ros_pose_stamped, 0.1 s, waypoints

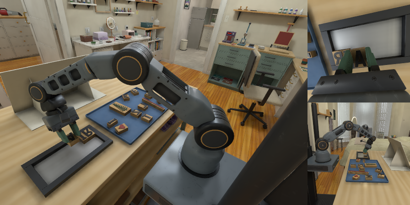R 491 253 910, -43 0 -90, -2 100 1, 35. Base. Camera 29 413 1351, 45 -71 -55, -81 -58 8
pose: {position: {x: 0.4912, y: 0.2526, z: 0.9101}, orientation: {x: 0.011, y: -0.976, z: 0.000, w: 0.218}}
gripper: {position: 0.0346}
base: {forward: 0.0000, left: 0.0000, turn_left: 0.000}

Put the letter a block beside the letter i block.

pose: {position: {x: 0.4912, y: 0.2526, z: 0.9081}, orientation: {x: 0.016, y: -0.977, z: 0.001, w: 0.215}}
gripper: {position: 0.0002}
base: {forward: 0.0001, left: 0.0000, turn_left: 0.000}
